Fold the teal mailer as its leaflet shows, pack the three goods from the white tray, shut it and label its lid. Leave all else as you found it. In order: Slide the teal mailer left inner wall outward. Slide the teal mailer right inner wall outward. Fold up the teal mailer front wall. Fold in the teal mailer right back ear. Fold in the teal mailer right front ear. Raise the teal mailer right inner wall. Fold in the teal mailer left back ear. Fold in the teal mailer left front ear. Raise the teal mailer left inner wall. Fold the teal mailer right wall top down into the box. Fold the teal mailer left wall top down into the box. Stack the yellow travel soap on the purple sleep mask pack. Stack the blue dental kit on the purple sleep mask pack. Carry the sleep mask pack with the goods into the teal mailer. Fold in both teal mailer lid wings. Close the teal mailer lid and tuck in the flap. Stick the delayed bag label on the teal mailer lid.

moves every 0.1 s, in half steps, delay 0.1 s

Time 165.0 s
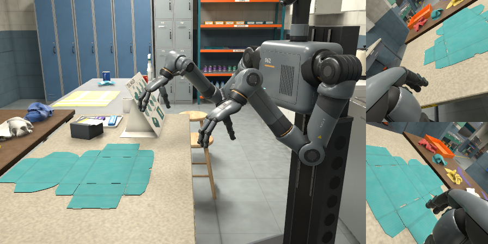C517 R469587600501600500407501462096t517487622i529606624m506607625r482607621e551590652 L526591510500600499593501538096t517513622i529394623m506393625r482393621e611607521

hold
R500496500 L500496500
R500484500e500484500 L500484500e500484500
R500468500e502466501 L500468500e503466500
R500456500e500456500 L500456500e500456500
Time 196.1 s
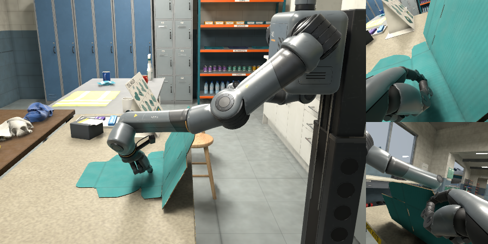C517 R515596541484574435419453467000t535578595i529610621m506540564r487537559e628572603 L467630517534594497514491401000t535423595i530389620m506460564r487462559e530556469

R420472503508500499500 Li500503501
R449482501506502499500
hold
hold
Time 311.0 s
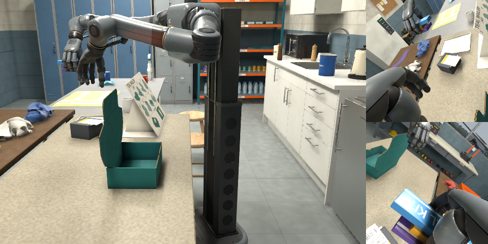C517 R373549648500600500486500401051t517513624i527580625m506581624r484580621e433503739 L417551558500600500567500426069t517496623i527411624m506411624r484410621e516515512

hold
hold
hold
R503500500
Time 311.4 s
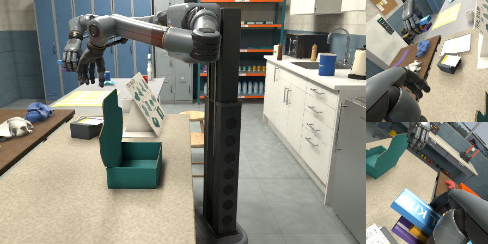C517 R373549649500600500486500401051t517513624i527580625m506581624r484580621e433503739 L417551558500600500567500426069t517496623i527411624m506411624r484410621e516515512

hold
hold
hold
B500500499
B498500494
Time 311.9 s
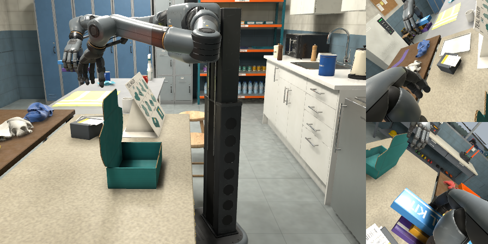C517 R373549649500600500486500401051t517513624i527580625m506581624r484580621e433503739 L417551558500600500567500426069t517496623i527411624m506411624r484410621e516515512

B496500487
B494500480
B492500474
R502498504 B490500468
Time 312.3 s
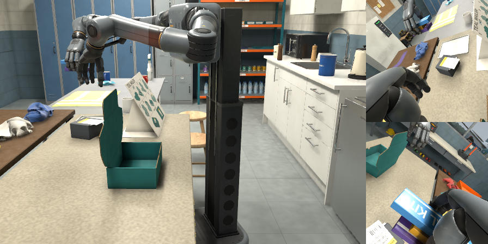C517 R376549657500600500481500402051t517513624i527580625m506581624r484580621e441503744 L415551564500600500563500422069t517496623i527411624m506411624r484410621e511515514

R502498504 L500498503 B489500463
B487501457
B485501452
L502500501 B484501447
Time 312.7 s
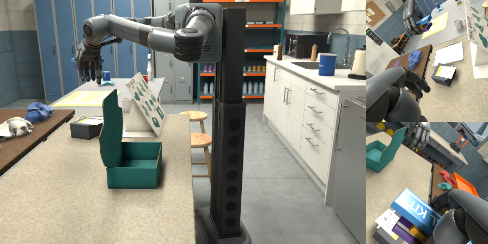C517 R385549678500600500468500405051t517513624i527580625m506581624r484580621e461503756 L411551580500600500553500415069t517496623i527411624m506411624r484410621e500515517

R503498502 B482501444
B481501439
L502498501 B479501434
R503498500500502500500 B479502430
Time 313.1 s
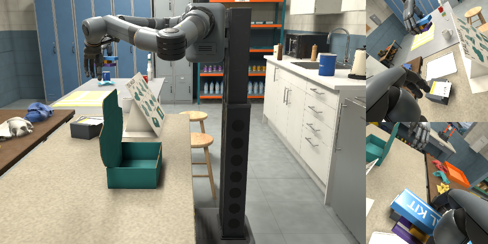C517 R402549704500600500451500413051t517513624i527580625m506581624r484580621e491503767 L410551604500600500536500407069t517496623i527411624m506411624r484410621e485515525

Rr500499501 B478502426
B477502424
R502500501 B475502423
B475502421
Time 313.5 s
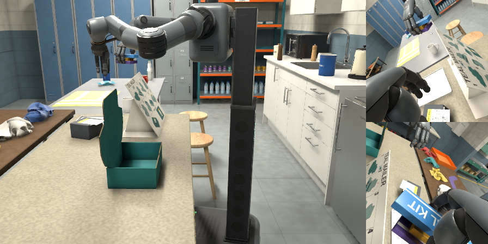C517 R431549733500600500432500427051t516513624i527580625m506581624r484581622e532503772 L414551633501600500513500401069t517496623i527411624m506411624r484410621e469515539

B475502419
L501500498 B474502418
B474502416
B474502417
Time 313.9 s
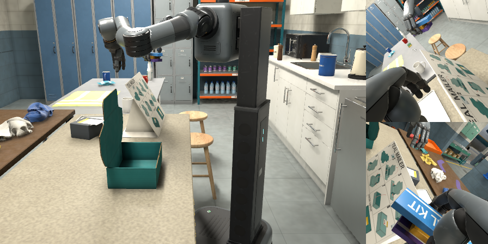C517 R463549752500600500417500444051t516513624i527580625m506581624r484581622e565503770 L425551659500600500491500400069t517496623i527411624m506411624r484410621e459515553

B474502417
B474502418
B475502419
B475502421
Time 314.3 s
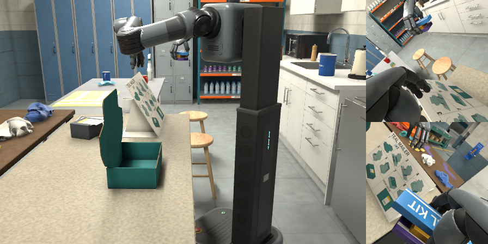C517 R509549766500600500405500470051t516513624i527580625m506581624r484581622e617503752 L446551688500600500463500407069t517496623i527411624m506411624r484410621e448515579

B476502424
B477502427
R498498499 B479502430
B480502434
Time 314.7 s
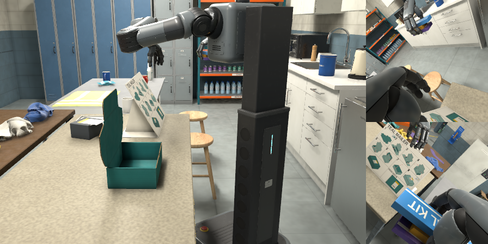C517 R549549768500600500400500492051t516513624i527580625m506581624r484581622e650503729 L469551705500600500443500418069t517496623i527411624m506411624r484410621e446515599

B480502438
B481502441
R500498497 B484502447
B485502452
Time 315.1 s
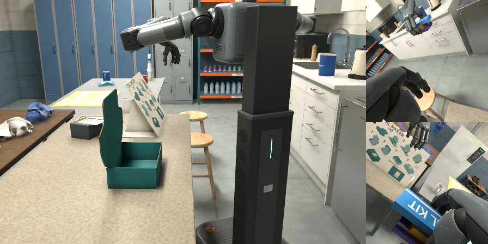C517 R576549763500600500400500509051t516513624i527580625m506581624r484581622e667503711 L487551715500600500430500429069t517496623i527411624m506411624r484410621e447515612

L497500500 B486502457
R497500500 B488502462
B490501468
R497498500 L498500499 B492501474
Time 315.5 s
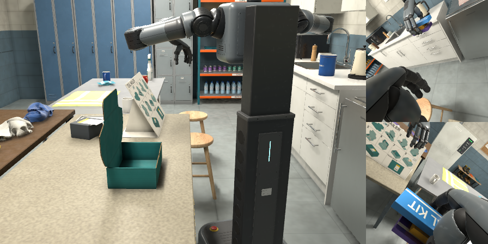C517 R599549756500600500403500523051t516513624i527580625m506581624r484581622e683503688 L504551720500600500421500439069t517496623i527411624m506411624r484410621e450515626

B494501479
L497502500 B496501484
R497500500500498500500 L497502500 B498501491
B498501496
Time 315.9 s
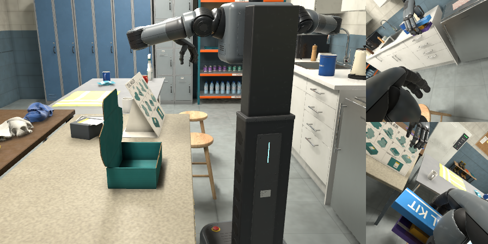C517 R605549753500600500404500527051t516513624i527580625m506581624r484581622e687503681 L509551721500600500418500443069t517496623i527411624m506411624r484410621e451515629

B491501498
B480501499
B468501503
B458501509
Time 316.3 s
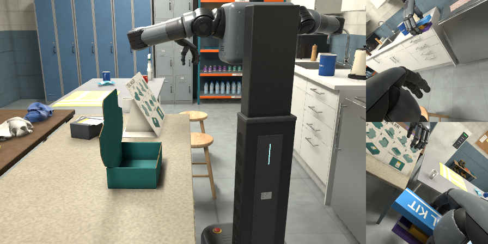C517 R609550746500600499404500528051t516513624i527580625m506581624r484581622e690503672 L512552716500600499417500444069t517496623i527411624m506411624r484410621e453515624

B449500510
B443500510
B438499510
B437499509
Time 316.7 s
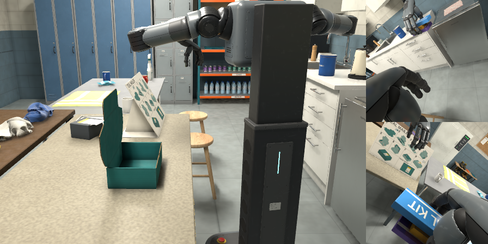C517 R612549723500600500404500528051t516513624i527580625m506581624r484581622e692503654 L515551694500600500417500444069t517496623i527411624m506411624r484410621e456515606

B436498508
B440498506
B444498504
B450498502
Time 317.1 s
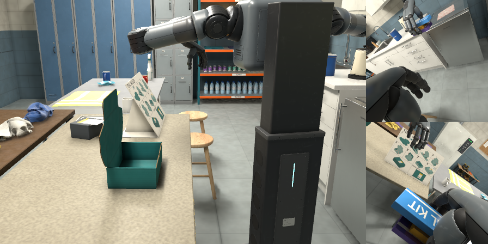C517 R615549693500600500404500527051t516513624i527580625m506581624r484581622e696503622 L519551662500600500418500443069t517496623i527411624m506411624r484410621e461515571

B460498502
B470498501
L498502506 B481499499
hold
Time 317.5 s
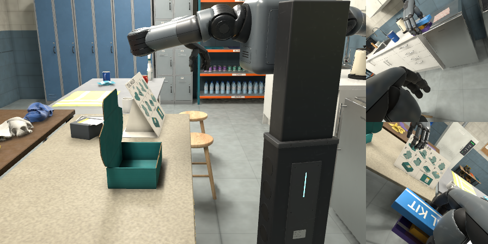C517 R616548679500600500403499526051t516513624i527580625m506581624r484581622e698503609 L520550647500600500418500442069t517496623i527411624m506411624r484410621e463515556

B499499501
B501499508
B501499517
B500499526
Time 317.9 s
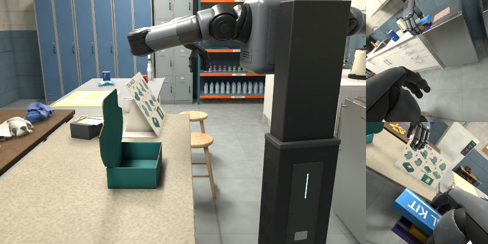C517 R613549681499600500403500524051t516513624i527580625m506581624r484581622e697503612 L518551647500600499419500441069t517496623i527411624m506411624r484410621e462515553

R496496495 L498498493 B499499533
R495496496 B500499540
B500499546
B500499551
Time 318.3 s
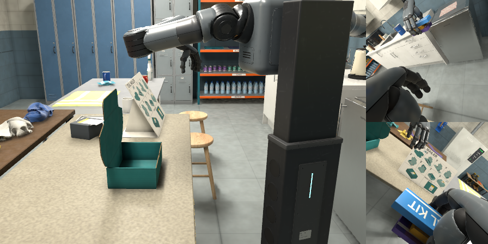C517 R598549682500600500401500514051t516513624i527580625m506581624r484581622e690503620 L507551638500600500426500433069t517496623i527411624m506411624r484410621e461515542

B500499557
R498498499 B500499562
L498500496 B500499567
B500499571
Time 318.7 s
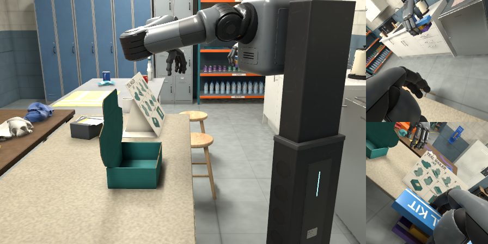C517 R567549680500600500400500494051t516513624i527580625m506581624r484581622e668503640 L487551619500600500441500419069t517496623i527411624m506411624r484410621e463515513

B500499576
B500499578
B501499580
R500498497 L500498497 B501498582
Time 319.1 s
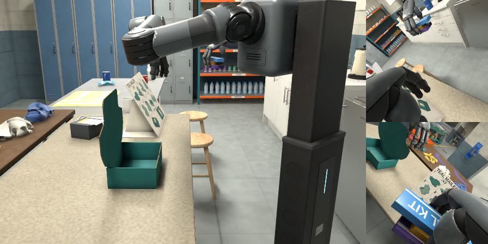C517 R534549671500600500404500470051t516513624i527580625m506581624r484581622e641503655 L470551592500600500461500408069t517496623i527411624m506411624r484410621e471515483

B500498584
B500498585
B501498583
B501498581
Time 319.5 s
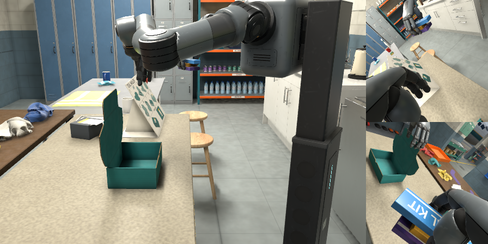C517 R501549651500600500415500447051t516513624i527580625m506581624r484581622e609503663 L459551559500600500486500401069t517496623i527411624m506411624r484410621e488515454

B501498580
B501498577
B501498574
B501498572
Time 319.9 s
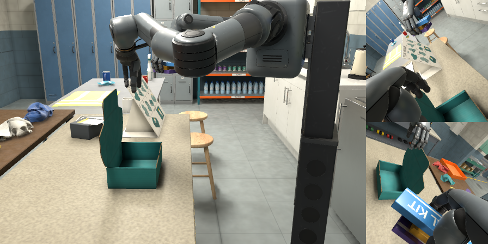C517 R475549626500600500430500428051t516513624i527580625m506581624r484581622e577503664 L457551527500600500510500401069t517496623i527411624m506411624r484410621e510515432

B501498567
L502500501 B501498562
R502500501 B501498556
B501498550
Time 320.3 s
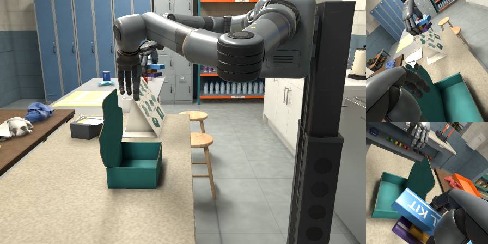C517 R461549604500600500444500417051t516513624i527580625m506581624r484581622e558503660 L460551503500600500527500404069t517496623i527411624m506411624r484410621e527515421

R502500504t501511499i500494500m500498500r500498499 B502498544
B502498539
B501498533
L499500502 B501498527
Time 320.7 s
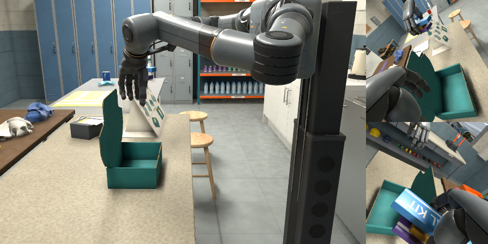C517 R453549587500600500455500411051t516513624i527581625m506581625r484581621e540503654 L465551487500600500540500408069t517496623i527411624m506411624r484410621e543515413

B501498518
R503498502 L500498503 B501498510
hold
hold
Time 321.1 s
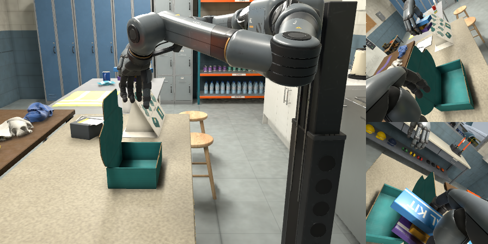C517 R450549580500600500460500409051t516513624i527581625m506581625r484581621e533503651 L467551481500600500544500410069t517496623i527411624m506411624r484410621e550515410

hold
hold
hold
B501500499
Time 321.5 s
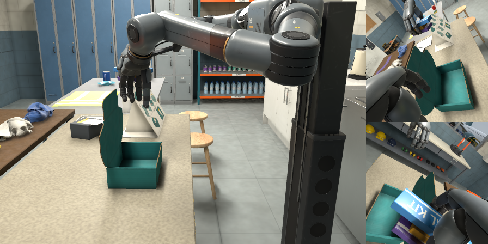C517 R450549581500600500459500409051t516513624i527581625m506581625r484581621e533503651 L467551481500600500544500410069t517496623i527411624m506411624r484410621e550515410

B507500490
B514500480
B516500478
B510500492
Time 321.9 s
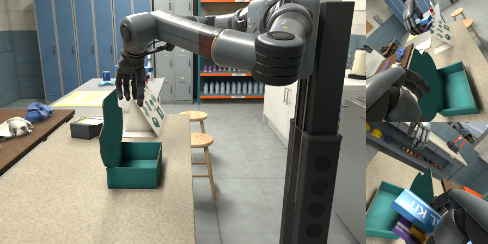C517 R449549589500600500454500411051t516513624i527581625m506581625r484581621e535503654 L460551488500600500539500408069t517496623i527411624m506411624r484410621e538515413

hold
hold
hold
hold
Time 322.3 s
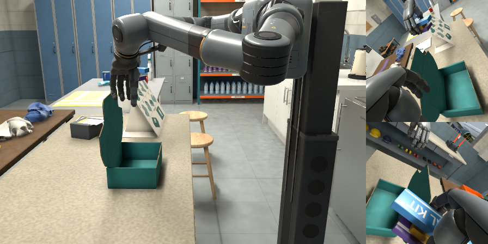C517 R448548587500600500455500411051t516513624i527581625m506581625r484581621e533503654 L460550486500600500540500408069t517496623i527411624m506411624r484410621e538515412

hold
hold
hold
hold
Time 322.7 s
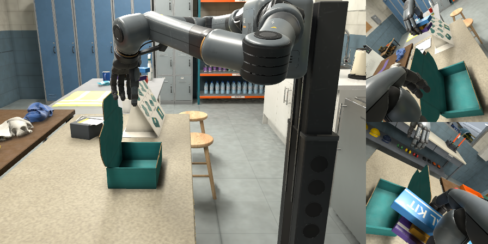C517 R447549589500600499455500411051t516513624i527581625m506581625r484581621e534503654 L458551488501600500539500408069t517496623i527411624m506411624r484410621e538515413

hold
hold
R499510502e500508500 L499510502e500510500
R498526503e500526500 L498526503e500526500
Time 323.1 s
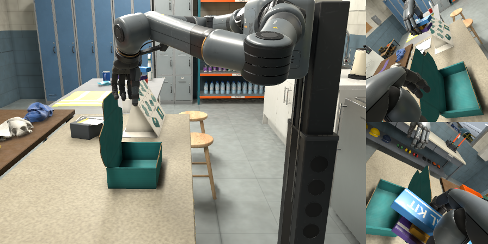C517 R448550588500600500455500411051t516513624i527581625m506581625r484581621e534504654 L459551488500600500539500408069t517496623i527411624m506411624r484410621e538516413

R499538502e500540500 L500540500e500538500
R501542498e500542500 L501542498e500542500
R501540498e500540500 L501540498e500542500
R501528498e500532500 L500530500e500532500
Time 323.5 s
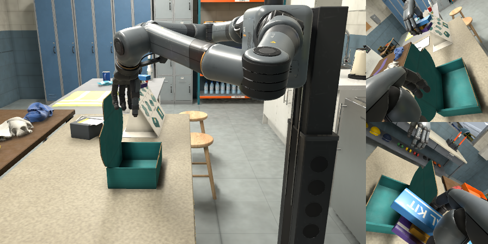C517 R448558588500600500455500411051t516513624i527581625m506581625r484581621e534511654 L459560488500600500539500408069t517496623i527411624m506411624r484410621e538523413

R500512500 Le501514498
hold
hold
hold
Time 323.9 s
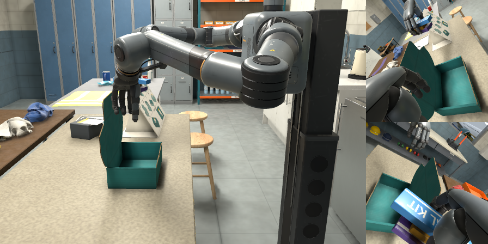C517 R448561588500600500455500411051t516513624i527581625m506581625r484581621e534515654 L459562488500600500539500408069t517496623i527411624m506411624r484410621e538527413

hold
R525518476500514500500 L493506502501514506500
R550538450500528500500 L488510506500530510500
R556544439500530500500 L487508508500534510500
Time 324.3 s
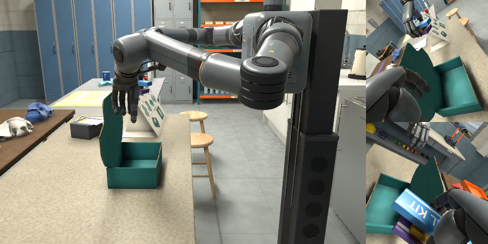C517 R453565583500600500446500416051t516513624i527581625m506581625r484581621e537515656 L457563488497600500529501404069t517496623i527411624m506411624r484410621e536528414

R551546439500530500500 L485508506502534511500
R537548441500530500500 L482510507500534513500
R527550440499530502500 L482512507500534513500
R516550442499528502500 L482510507502532511500
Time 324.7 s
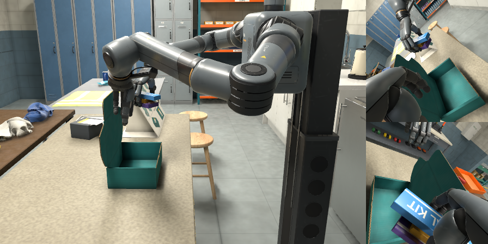C517 R461576570500600500428500431051t516513624i527581625m506581625r484581621e537523655 L453565490488599503503503400069t517496623i527411624m506411624r484410621e531532417

R507552440500528500500 L484510505502532511500
R497554440500528500500 L484510505500534513500
R490554440499528502500 L484510505499534512500
R485558441499528502500 L482510507500532510500
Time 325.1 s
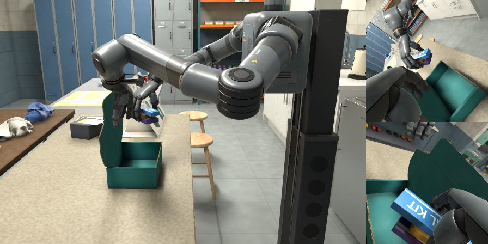C517 R461588556500600500415500448051t516513624i527581625m506581625r484581621e532540645 L449568491480598507477502403069t517496623i527411624m506411624r484410621e525535422

R483560442500526500500 L484510508502532511500
R483560442502526501500 L485512506500534513500
R482558441500526503500 L484510505500534513500
R483558440499526502500e480548427 L484510505502532511500
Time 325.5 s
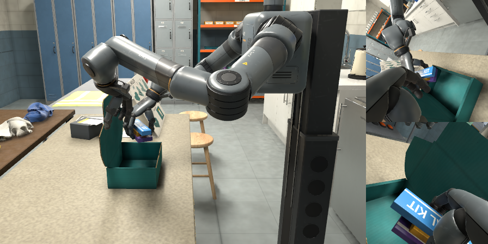C517 R458600545500600500407500464051t516513624i527581625m506581625r484581621e528551634 L446570493475596513455500411069t517496623i527411624m506411624r484410621e522536425

R484554445500524500500 L484510505502532511500
R490532467502514501500 L482510507499534512500
L484508505499532512500
L491504506500518507500
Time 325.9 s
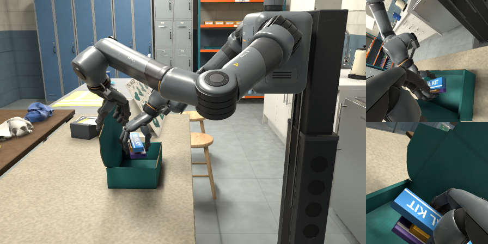C517 R455610535500600501403500477051t516513624i527581625m506581625r484581621e524559620 L441572494471593521432495427069t517496623i527411624m506411624r484410621e515537431

hold
L502498501500500500500
hold
hold
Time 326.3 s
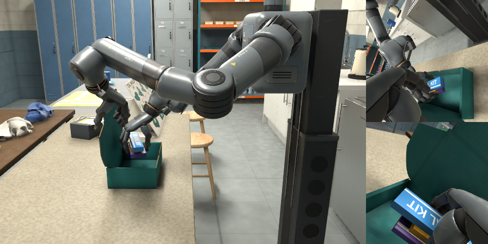C517 R455609536500600500403500477051t516513624i527581625m506581625r484581621e524559621 L441572495470593522430494428069t517496623i527411624m506411624r484410621e514537432

L500500500
Ri501494499r499499500
R499498502
hold
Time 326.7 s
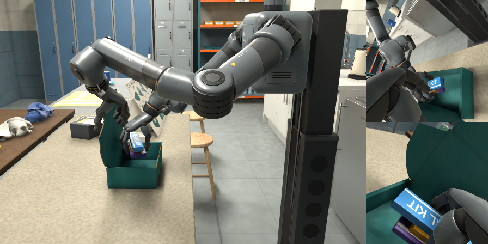C517 R455609536500600500403500477051t516513624i527581625m506581625r484581621e524559621 L441573495470593522431494428069t517496623i527411624m506411624r484410621e514537432

hold
R500500500
hold
R503514500
R504540498500502500500
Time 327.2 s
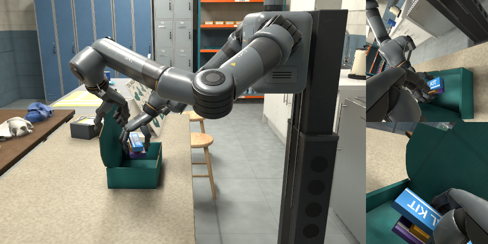C517 R455611536500600500403500477051t516513624i527581625m506581625r484581621e524560621 L441573495470593522431494428069t517496623i527411624m506411624r484410621e514537432

R506556499
R504560501
R504554501
R504546501e508508493
